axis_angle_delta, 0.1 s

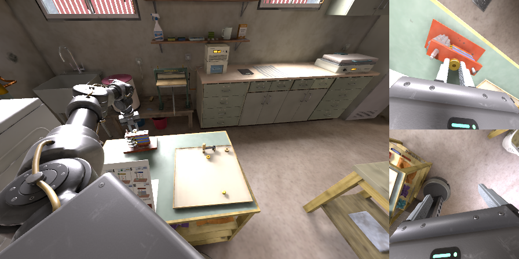R 450 -468 1202, 0 0 -100, 0 -100 0, 110. L 430 744 959, 0 0 -100, 87 -49 0, 24. Base. Head 35 41. Camera 119 48 1543, 61 43 -66, 57 -82 0

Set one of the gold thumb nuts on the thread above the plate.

right position: 0.0 0.0 0.0
left position: 0.0 0.0 -0.5; gripper: 0.0
base: 0.0 0.0 0.0
